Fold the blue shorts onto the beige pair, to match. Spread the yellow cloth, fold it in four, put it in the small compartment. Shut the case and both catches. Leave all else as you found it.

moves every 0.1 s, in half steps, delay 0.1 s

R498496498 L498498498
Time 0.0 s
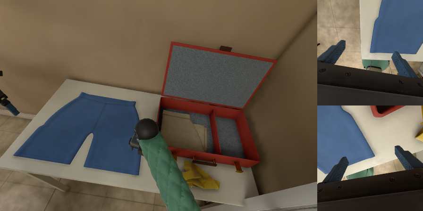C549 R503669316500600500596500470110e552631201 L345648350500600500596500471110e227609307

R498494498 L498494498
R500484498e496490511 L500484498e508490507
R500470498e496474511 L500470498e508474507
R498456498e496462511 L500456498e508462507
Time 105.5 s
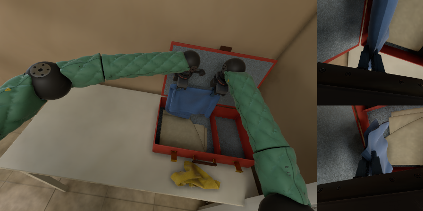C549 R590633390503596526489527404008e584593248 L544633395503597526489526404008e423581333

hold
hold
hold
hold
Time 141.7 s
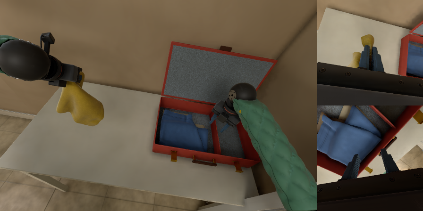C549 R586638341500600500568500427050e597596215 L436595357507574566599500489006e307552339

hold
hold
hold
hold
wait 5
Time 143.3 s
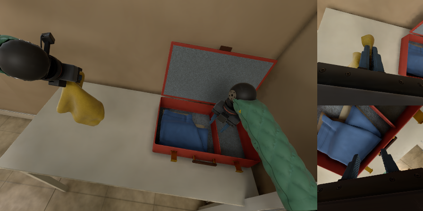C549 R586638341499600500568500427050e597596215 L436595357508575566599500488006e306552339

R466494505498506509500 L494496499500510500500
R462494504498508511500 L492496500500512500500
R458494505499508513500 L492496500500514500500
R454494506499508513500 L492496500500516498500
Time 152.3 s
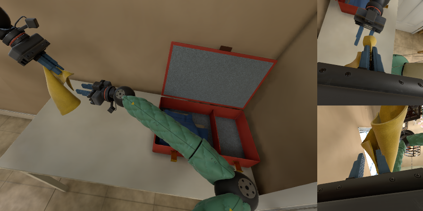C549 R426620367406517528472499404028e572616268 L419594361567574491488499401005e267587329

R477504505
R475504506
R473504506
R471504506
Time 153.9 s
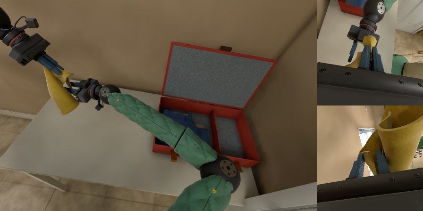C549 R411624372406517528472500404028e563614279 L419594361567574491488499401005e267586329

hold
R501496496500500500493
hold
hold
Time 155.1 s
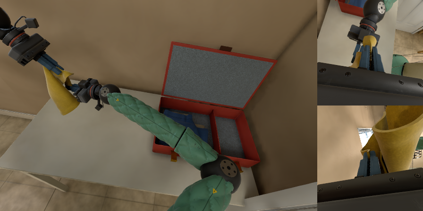C549 R411623372406517528472501404003e563614279 L419594361567574491488499401005e267586329

R500498498500500500497
hold
hold
R502496498500500500504
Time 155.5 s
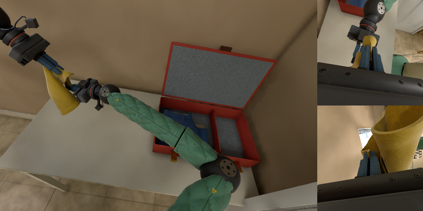C549 R411624372406517528472501404003e563614279 L419594361567574491488499401005e267586329

hold
hold
R501496496
hold
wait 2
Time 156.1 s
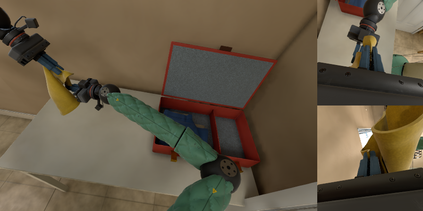C549 R411623372406518528472500404003e563614279 L419594361567574491488499401005e267586329

hold
R515498501500500498500 L500498498503510503500
R529498504499500494500 L498498498505520505500
R538498506498498490500 L498500500504526507500
R536498506497498488500 L498500502504526507500
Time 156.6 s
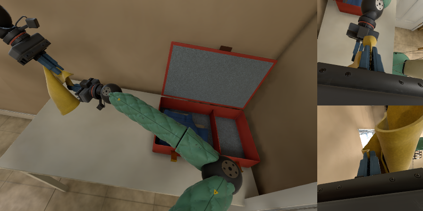C549 R414624372406519528472501404003e564613278 L419595361565575488481501402005e268587330

R534500505495498489500 L497500503504526509500
R534498505498498490500 L497500503506526509500e529500520
R534496505498498490500 L496502501506528509500
R534496505497498488500 L495502503506528509500
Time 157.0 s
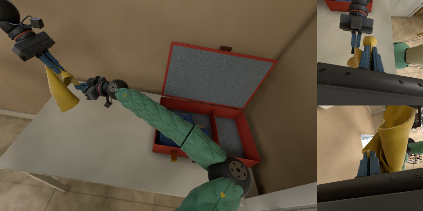C549 R421624374407527526473500404003e566607276 L418595363557579479463502407005e273587333

R532494505497498488500 L497500503504528509500
R532498505497496488500 L495502505504528509500
R532496505497496488500e497480503 L495502505506530509500e535496521
R530496506495498489500 L493502506506530509500
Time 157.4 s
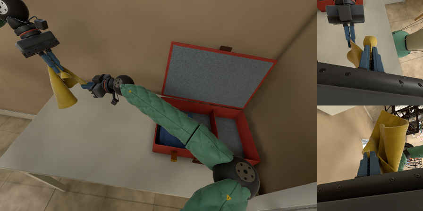C549 R427624376409535523475501403003e568602274 L417596364547583471445502417005e278587336

R528494504495498489500 L493500504506530509500
R526496505497498486500 L493500506506530509500
R524496505497498486500 L493502508506532509500
R522496505497498486500 L492502510508532507500
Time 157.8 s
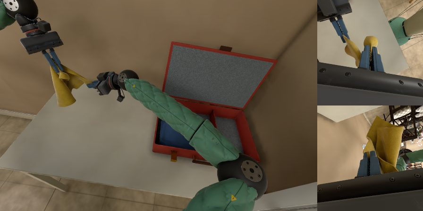C549 R433623377412543521477500403003e568596273 L415598366535587465428501431005e284585339

R519496504497496484500 L493502508510534506500e537498518
R519492502498496482500 L492502510511536504500e534498517
R519492502498498482500 L492502510511538504500e534500517
R521490502496498482500 L492504512511538504500
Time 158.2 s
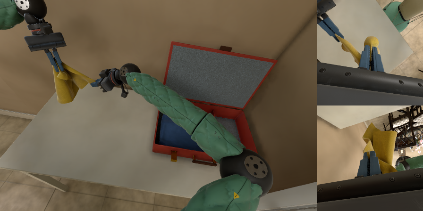C549 R437623379418554518479500402003e566586274 L413599369521591464411502454005e290585343

R519490502496498482500 L492504512513536503500
R519490502496498482500 L493504514513536501500
R517488502498498482500 L493504514511536502500
R517488502498496480500 L493504514511538504500e526484509
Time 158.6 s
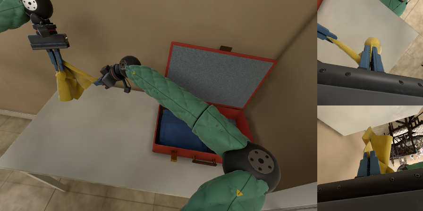C549 R441621380424563515480500402003e564580274 L412601372512593466403503475005e293585344

R515488501496496482500 L493504514513538503500e519466502
R512488499496498482500 L493502514513536503500e516460499
R513486501498498482500 L493504514513536501500e516462499
R511488502498498482500 L493504514511536502500e516464499
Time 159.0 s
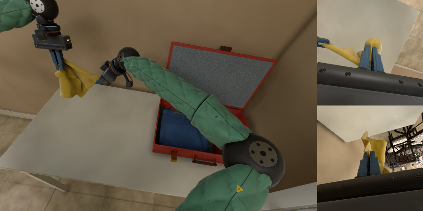C549 R444619381433574512483500402003e560571276 L410603376500596473400502506005e296577344

R509486502496496482500 L491504514511536502500e516466499
R509488502496496482500 L493506514513536501500e513484501
R509488502498498482500 L495504513512534497500e509502504
R506488501498498482500 L495506513509534496500
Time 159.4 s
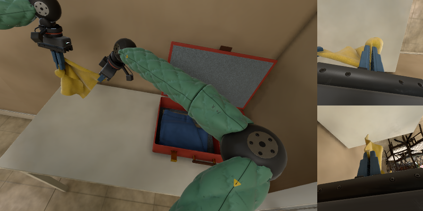C549 R446617382443582509485500401003e555563278 L408605379494598481405500532005e296572342

R506488501498498482500 L495506513509532494500
R507488503498498482500 L494506511509532494500
R506486501499498484500 L494506511509530494500
R506486499499500484500 L494506511507530494500
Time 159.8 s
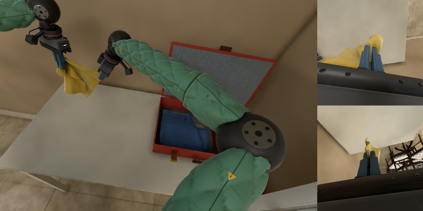C549 R447615383454588507486500401003e550557279 L407607382494599489415501552005e294575342

R508488500499500484500 L496506511507530494500e501512504
R506488501499498484500 L496506511509528494500
R506488499497498484500 L496504509509528496500
R506488499497498484500e463482518 L496506509507528496500
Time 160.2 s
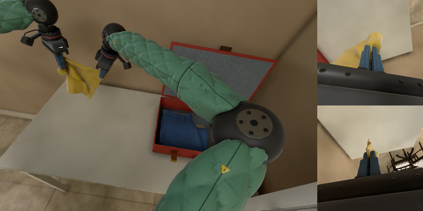C549 R448614384462593505487500401003e546553280 L406608385496600494426501567005e292576342

R506488499499498484500 L496506511507526494500
R506488499499498486500 L496506509507524494500
L497500505505516497500
L500498498
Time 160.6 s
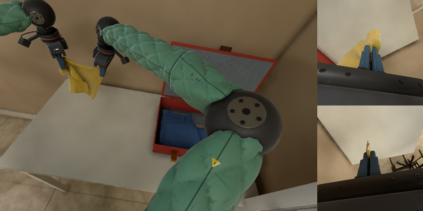C549 R448612384473596503488500401003e541547281 L405610388499600500440500580005e290579341

hold
hold
hold
hold
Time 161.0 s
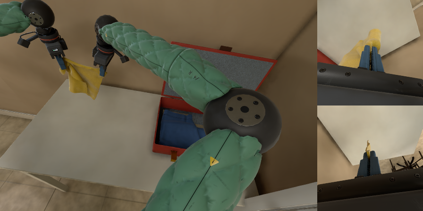C549 R449612384473596503488500401003e540546281 L405611388500600501442499581005e289579341

hold
hold
hold
hold
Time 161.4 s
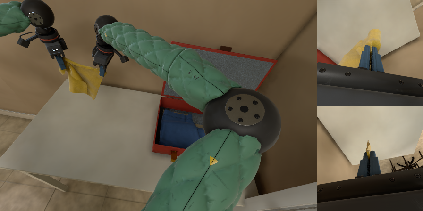C549 R448612384474596503488500401003e540546281 L404611388500600501442499581005e289579341

hold
hold
hold
hold
hold
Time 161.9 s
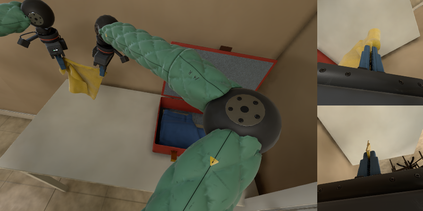C549 R448612384473596503488500401003e540546281 L404611388500600501442499581005e289579341

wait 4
R500498500 L498496500
R484500512 L486496511500498500500
R467504526 L473498524500496500500e498504500
R457508536500500498500 L464500532500496500500e491508498
R453510537 L460502533500494500500e494510499
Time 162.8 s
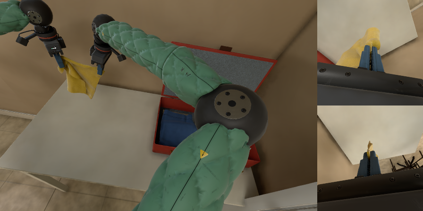C549 R443613389474596503488499401003e534547287 L400611393500600500440500580005e287579340

R454512535 L460506531500494500500e491512498
R456516532 L461508529500494500500
R457520530 L463510529500492500500
R457522528 L463514527500492500500
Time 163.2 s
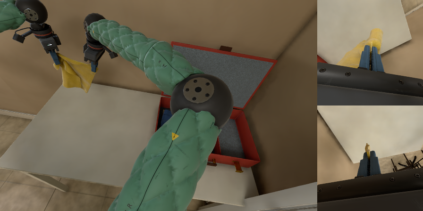C549 R434616396474597502488499401003e527549292 L392613399500600500437500577005e284580339

R464524522 L464520522502492500500
R469530515 L467524518502492500500
R479532509502500500500 L474526514500492502500
R488536503e477528524 L478528511500490502500
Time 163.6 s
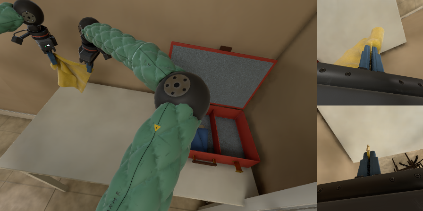C549 R426623401474597503488500401003e519554299 L384618404500600500432500574005e280584337

R497544495504500499500e487528517 L487532505500490500500
R499556484506498499500e497530513 L492538500500492500500e498518502
R501562475506498499500e506532511 L496552491500494500500e500522500
R502562471506500499500e510528508 L496562480e496528499
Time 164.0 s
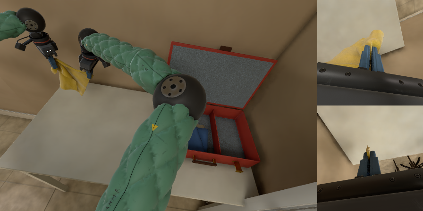C549 R425633400475597505489503401003e519556300 L382626406500600500428500570005e277587336

R505560468508500498500e511524506 L496568472e491536496
R506554464508500498500 L497568466500502500500e489538498
R510548461508500498500 L500560463500504500500e491530498
R515548456510500498500 L505554458500506500500
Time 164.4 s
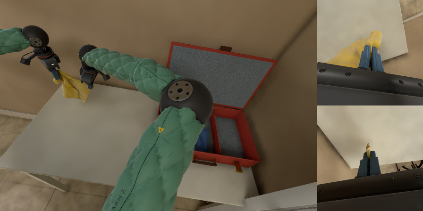C549 R425647393475596511489509401003e524558298 L381643399499600500429500570005e273593334

R520544451510500498500 L510548455500506498500
R523542446508500498500 L514546450500506498500
R525542445508500498500 L517544447500506500500
R526544443508500498500 L520542444500506500500
